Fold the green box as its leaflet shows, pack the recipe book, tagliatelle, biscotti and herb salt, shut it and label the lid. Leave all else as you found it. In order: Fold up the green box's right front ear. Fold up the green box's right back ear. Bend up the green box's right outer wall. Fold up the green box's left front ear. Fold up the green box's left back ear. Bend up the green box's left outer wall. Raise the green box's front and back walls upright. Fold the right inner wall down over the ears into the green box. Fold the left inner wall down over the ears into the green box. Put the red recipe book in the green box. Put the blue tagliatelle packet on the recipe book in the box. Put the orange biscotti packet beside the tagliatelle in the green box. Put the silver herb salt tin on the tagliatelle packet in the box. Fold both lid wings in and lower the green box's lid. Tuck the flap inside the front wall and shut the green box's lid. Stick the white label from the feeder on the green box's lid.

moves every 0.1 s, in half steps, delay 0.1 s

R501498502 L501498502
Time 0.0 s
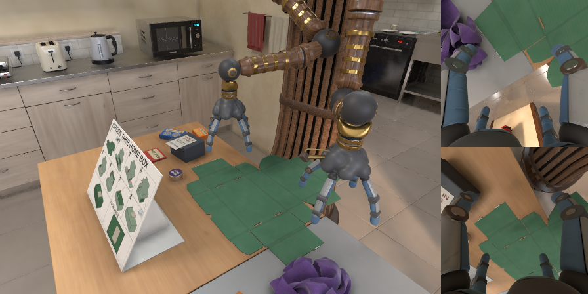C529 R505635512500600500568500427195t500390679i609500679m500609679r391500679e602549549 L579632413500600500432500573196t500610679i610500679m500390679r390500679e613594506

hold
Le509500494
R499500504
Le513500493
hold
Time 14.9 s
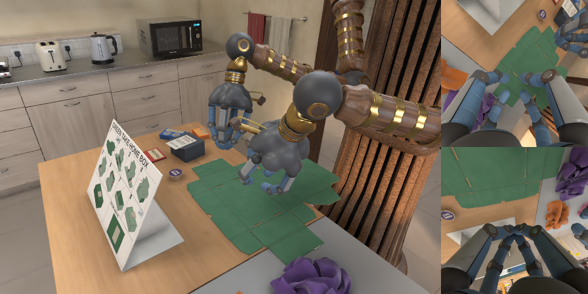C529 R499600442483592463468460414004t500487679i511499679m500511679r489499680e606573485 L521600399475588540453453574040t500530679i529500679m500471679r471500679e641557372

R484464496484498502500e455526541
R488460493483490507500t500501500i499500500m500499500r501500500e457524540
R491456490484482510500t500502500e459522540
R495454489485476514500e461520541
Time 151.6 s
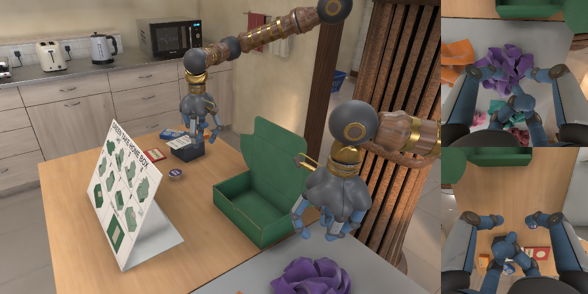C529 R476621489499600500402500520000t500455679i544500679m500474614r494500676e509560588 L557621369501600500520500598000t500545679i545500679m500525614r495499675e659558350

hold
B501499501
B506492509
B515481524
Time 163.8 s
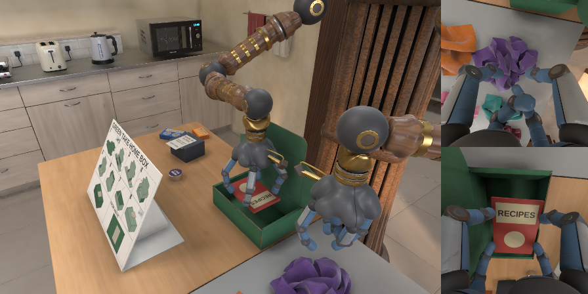C529 R522636433500600500401500514113t500432678i567517678m512565678r435485678e488571532 L559621363502600500507500600000t500545679i545500679m500525614r495500675e662558358

Re475446490
Re476446488
Re478446487
Re482448486
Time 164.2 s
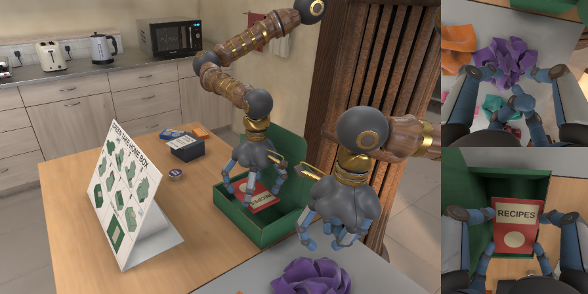C529 R522636433500600500401500514113t500432678i567517678m512565678r435485678e484562530 L559621363502600500507500600000t500545679i545500679m500525614r495500675e662558358

Re484446486
Re485444483
Re488452485
hold
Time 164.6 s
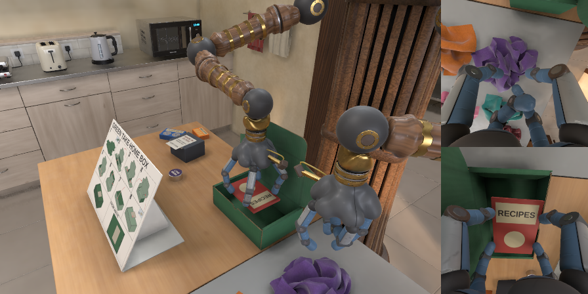C529 R522636433500600500401500515113t500432678i567517678m512565678r435485678e480550527 L559621363502600500507500600000t500545679i545500679m500525614r495500675e662558358

hold
hold
R501502504
R509520510
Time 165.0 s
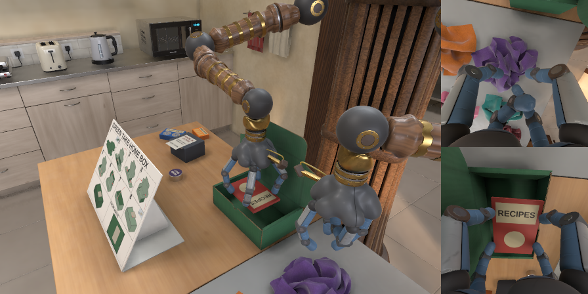C529 R522636433500600500401500514113t500432678i567517678m512565678r435485678e479546527 L559621363502600500507500600000t500545679i545500679m500525614r495500675e662558358

R518540514e508522498
R513556511e511528495
R503564505e513532494
R501566504e515536494
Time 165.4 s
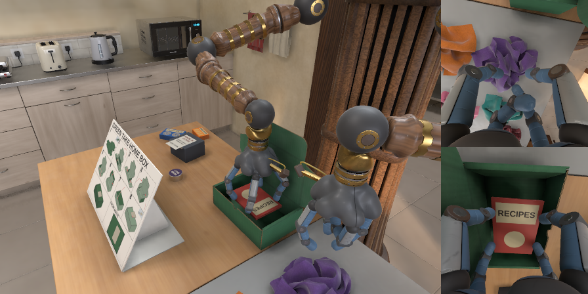C529 R524647435500600500401500515113t500432678i567517678m512565678r435485678e481551527 L559621363501600500507500600000t500545679i545500679m500525614r495500675e662558358

R501560502e513534494
R501546502
R501528504
R501512504
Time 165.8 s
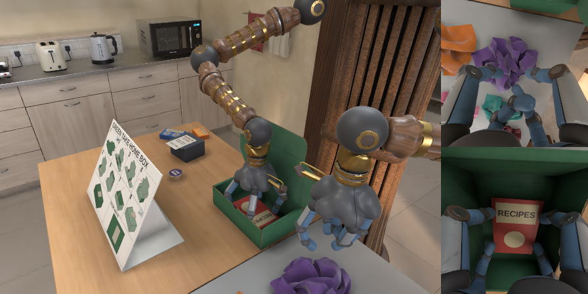C529 R524659435500600500401500515113t500432678i567517678m512565678r435485678e483558526 L559621363502600500507500600000t500545679i545500679m500525614r495500675e662558358

hold
hold
hold
R501500502500500500500t500522496i464489492m494468493r532509493
Rt500507500i482490498m495487499r515509499
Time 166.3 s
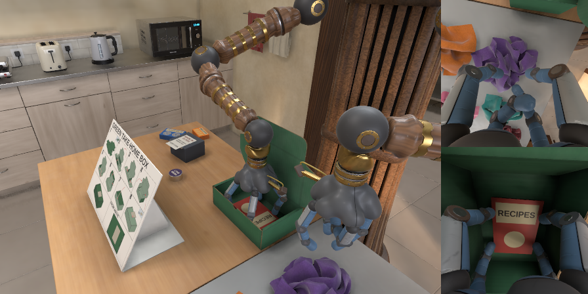C529 R524660435500600500401500514113t500432678i567517678m512565678r435485677e484559526 L559621363502600500507500600000t500545679i545500679m500525614r495500675e662558358

Rt500490501i506490501m495510501r492509501
Rt500483501i517489501m494521501r480510502
Rt500481500i521488501m492524500r476512501
Rt500485499i520492499m489518499r479508499
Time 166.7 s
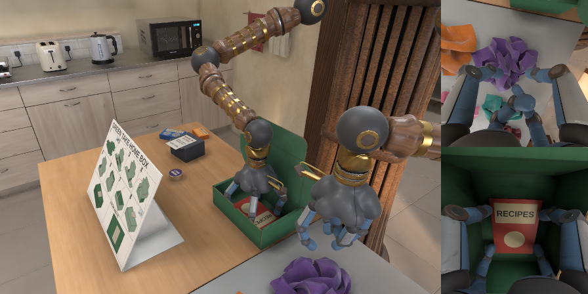C529 R524660435500600500401500515135t500421679i575509679m507576679r425492679e484559526 L559621363502600500507500600000t500545679i545500679m500525614r495500675e662558358

Rt500494499i512489498m493511498r493508499
Ri501494500m493507499r501505500
Rt500501500i496498500m498502499
Rt500501500i495501501m499500500
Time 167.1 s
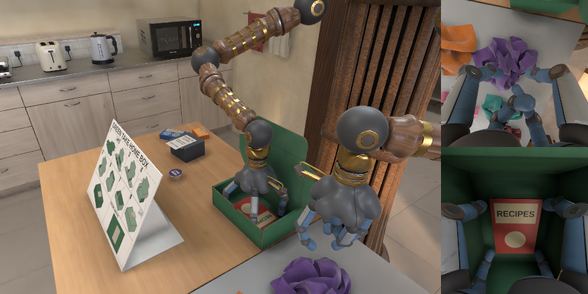C529 R524660435500600500401500515157t500412678i588499678m497589678r414500679e484559526 L559621363502600500507500600000t500545679i545500679m500525614r495500675e662558358

Rt500502500m502497500
Rt500506501i493501501m502491502r507500501
Rt500514501i483500501m502481502r517500501
Rt500520500i472500499m501472500r527500499
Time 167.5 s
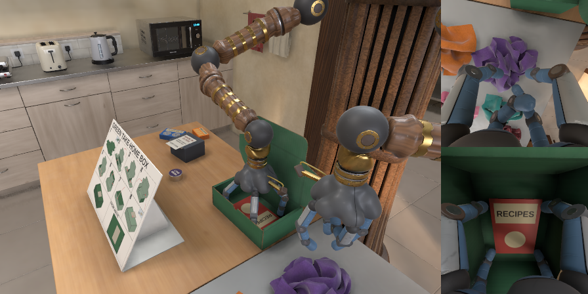C529 R524660435500600500401500514143t500419679i581500679m499581679r420500680e484559526 L559621363502600500507500600000t500545679i545500679m500525614r495500675e662558358

Rt500497500i504500500m501503500r495500500
Rt500490499i509499499m499509499r491501499
Rt500489500i512497499m498512499r488502499
hold
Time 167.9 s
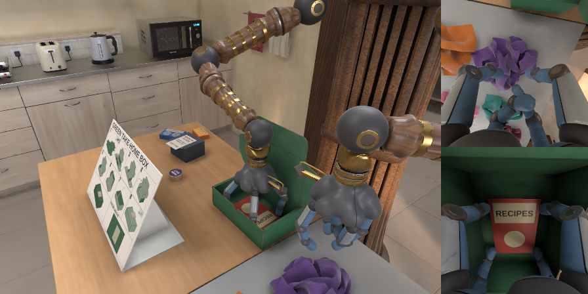C529 R524660435500600500401500515145t500417679i582500679m501582679r418500679e484559526 L559621363502600500507500600000t500545679i545500679m500525614r495500675e662558358

Rt500499500i501500500m500501500r499500500
Rt500502500m500499500r502500500
Rm500498500
hold
Ri499500500m500499500
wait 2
R501472504t500499500i501500500m500501500r499500500
R501442502e489470499
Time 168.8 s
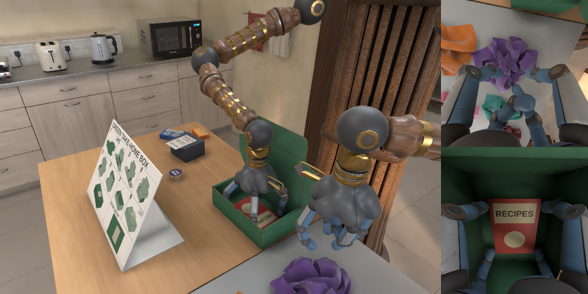C529 R524660435500600500401500514149t500415679i585500679m500584679r415500679e484559526 L559621363502600500507500600000t500545679i545500679m500525614r495500675e662558358

R501418502e484456500
R492404502e482450503
R467414507500504500500e481454515
R437432519502508499500e480460534
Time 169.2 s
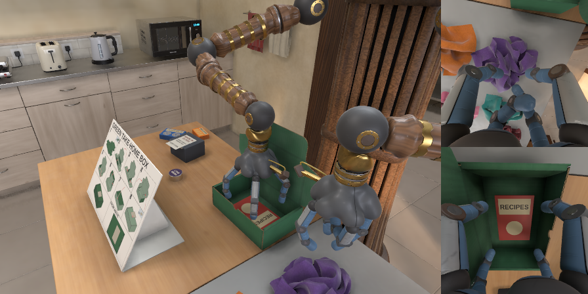C529 R523643435500600500401500514151t500415679i585500679m500585679r415500679e480550527 L559621363502600500507500600000t500545679i545500679m500525614r495500675e662558358

R419452553501514498500e479470570
R415464585500520500500e480476603
R417468601500520500500e485478614
R418468603500520500500e491476614
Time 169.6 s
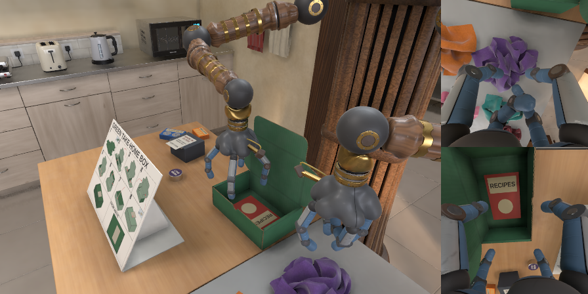C529 R507632445500600500403500525151t500415679i585500679m500585679r415500679e475542543 L559621363501600500507500600000t500545679i545500679m500525614r495500675e662558358

R417468599500522500500e498474608
R419470598502522499500e504476602
R419470598502520499500e510474601
R417470599502522499500e515474595
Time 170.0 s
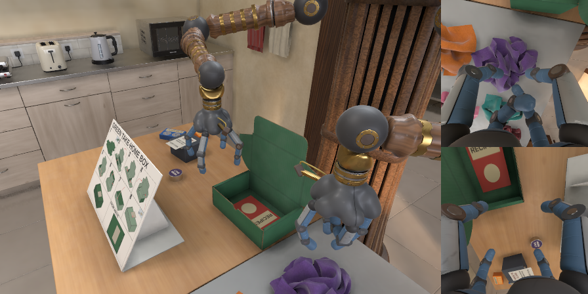C529 R488625467500600499408500540151t500415679i585500679m500585679r415500679e474537569 L559621363501600500507500600000t500545679i545500679m500525614r495500675e662558358

R417468601502522501500e519476588
R419470600502520501500e522476583
R421476602500520500500e527482580
R427484606500522500500e531486577
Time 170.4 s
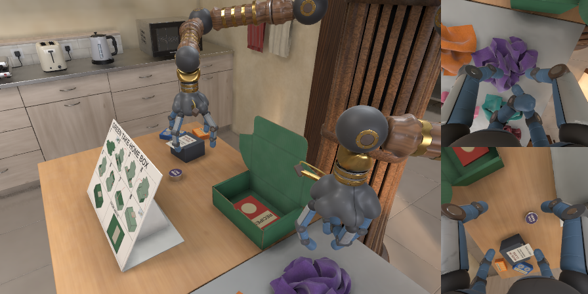C529 R469618488500600500416500554151t500415679i585500679m500585679r415500679e479531592 L559621363502600500507500600000t500545679i545500679m500525614r495500675e662558358

R437500614502522501500e534490574
R448516617502522501500e540502574
R459530618500522500500e547512574
R468540620500522500500e550520570
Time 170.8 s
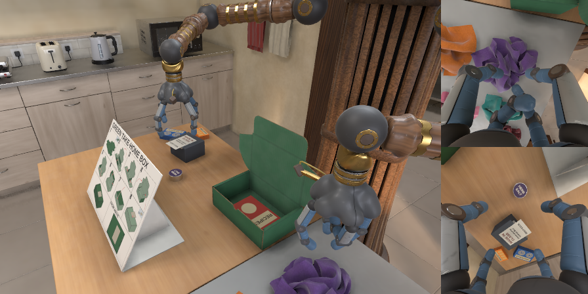C529 R453618513500600500426500568151t500415679i585500679m500585679r415500679e487529611 L559621363502600500507500600000t500545679i545500679m500525614r495500675e662558358

R472542621502522501500e550520563
R472544621502522501500e548516556
R474544619501520502500e549518551
R474544619501520502500e547520545
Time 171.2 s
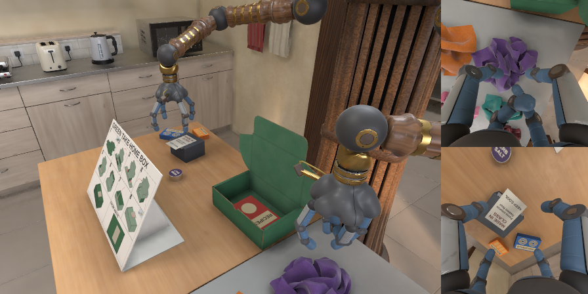C529 R446628540500600500439500579151t500415679i585500679m500585679r415500679e499533627 L559621364502600500507500600000t500545679i545500679m500525614r495500675e662558358

R472542619502520499500e543518538
R473542617502520499500e537518530
R479536599501518502500e531516523
R483526575501514502500e523516515
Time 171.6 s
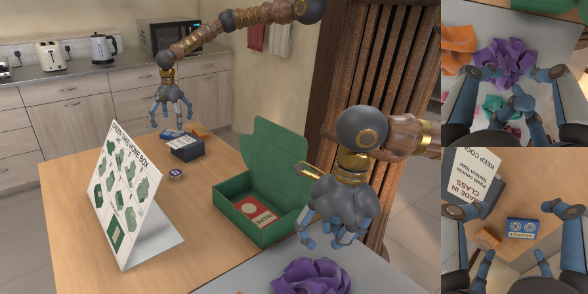C529 R439638567501600500452501588151t500415679i585500679m500585679r415500679e510537637 L559621364502600499507500600000t500545679i545500679m500525614r495500675e662558358

R492512541502508501500e507508504
Re498500499
R502496499
hold
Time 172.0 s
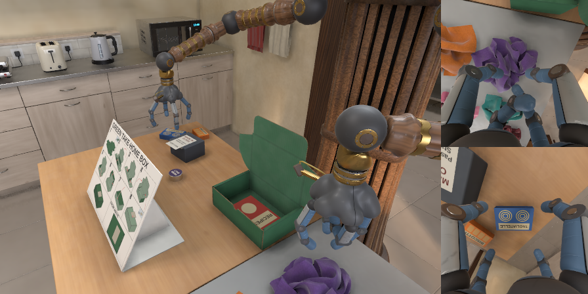C529 R436642577500600500458500591151t500415679i585500679m500585679r415500679e513539639 L559621364502600499507500600000t500545679i545500679m500525614r495500675e662558358

hold
hold
R504498499
R506496498
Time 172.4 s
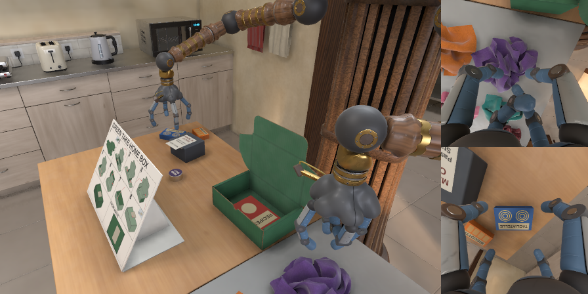C529 R436642577500600500458500591151t500415679i585500679m500585679r415500679e513539639 L558621364502600499507500600000t500545679i545500679m500525614r495500675e662558358

hold
hold
R504498499
hold
R503514497t500505500i495500500m500495500r505500500
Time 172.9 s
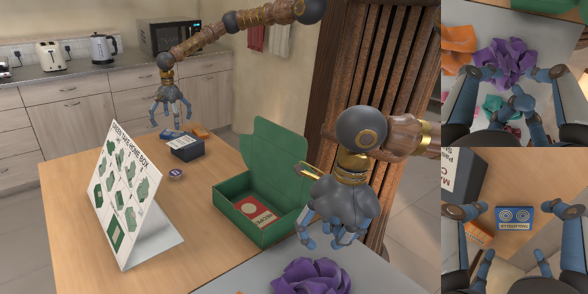C529 R436642577500600500458500591151t500415679i585500679m500585679r415500679e513539639 L558621364502600499507500600000t500545679i545500679m500525614r495500675e662558358

R505540495
R505560497t500505500i495500500m500495500r505500500e493538483
R503568497i495500500m500495500r505500500e493538481
R503560497i495500500m500495500r505500500e493536481
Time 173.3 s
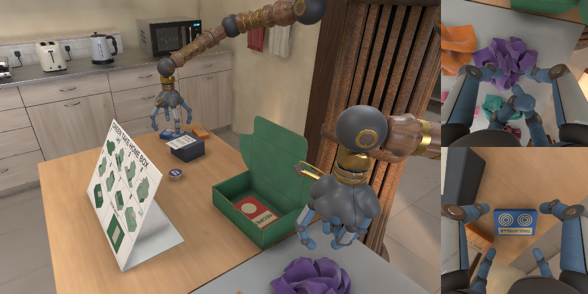C529 R437650576501600500458500591142t500419679i581500679m500581679r419500679e513544638 L559621364502600499507500600000t500545679i545500679m500525614r495500675e662558358

R503544497t500501500i495500500m500495500r505500500e496528486
R502524501t500503500i495500500m500495500r505500500e498516492
R504508501t500503500i495500500m500495500r505500500e499506496
Rt500504500i495500500m500495500r505500500e497502497
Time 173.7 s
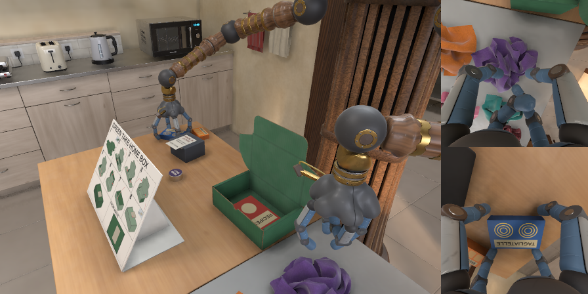C529 R437661576501600500458500591135t500421679i576500679m500575679r424500679e513550635 L558621364502600499507500600000t500545679i545500679m500525614r495500675e662558358

Rt500504500i495500500m500495500r505500500
Rt500505500i495500500m500495500r505500500
Rt500505500i495500500m500495500r505500500
Rt500505500i495500500m500495500r505500500
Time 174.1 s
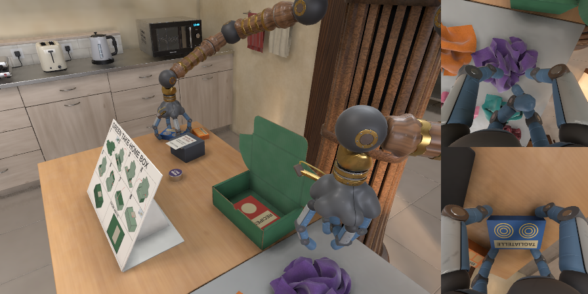C529 R437661576500600500458500591124t500426679i570500679m500570679r430500679e513550635 L559621364502600499507500600000t500545679i545500679m500525614r495500675e662558358

Rt500505500i495500500m500495500r505500500
R502498499t500505500i495500500m500495500r505500500
Rt500505500i499500500m500495500r505500500
Rt500505500m500501500r505500500
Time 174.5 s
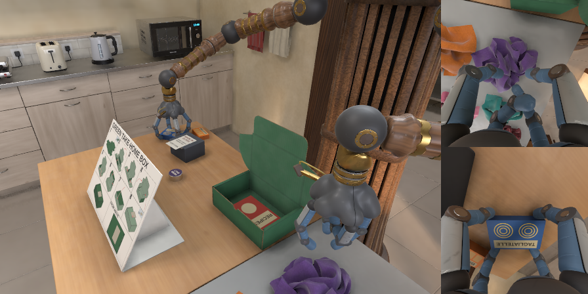C529 R437661576500600500458500591112t500433679i565500679m500564679r436500679e513550635 L558621364502600499507500600000t500545679i545500679m500525614r495500675e662558358

Rt500502499i496500499m500496499
Rt500507499i487501498m500489498r510500498
Rt500511498i480501497m501481497r517499497
Rt500513498i480501497m501481497r518499496
Ri483502497m503483497r517497497
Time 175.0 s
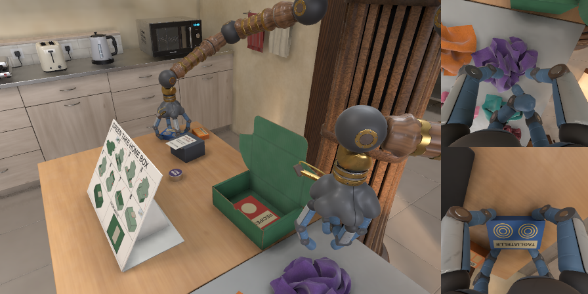C529 R437661576500600500458500591106t500436679i562499678m498562678r439501679e513550635 L558621364502600499507500600000t500545679i545500679m500525614r495500675e662558358

Ri484504497
Rm504485497
Ri484505497m505485497r516495497
R502486499
R502470499
